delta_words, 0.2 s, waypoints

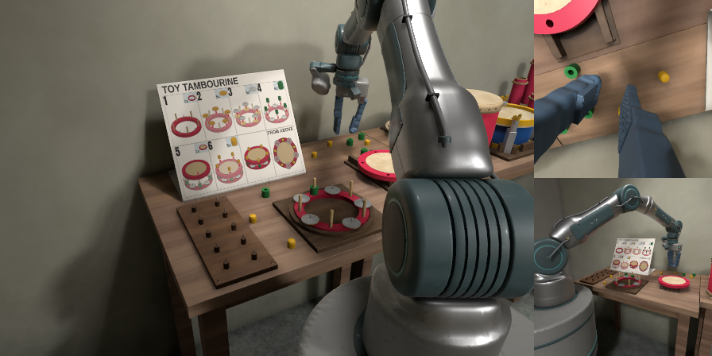R 206 405 1044, -4 100 5, -99 -4 13, 27. Camera 491, -1 48 88, 100 1 0

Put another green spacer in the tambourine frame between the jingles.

R right 15 down 9 away 33 tipaway 6 ccw 7
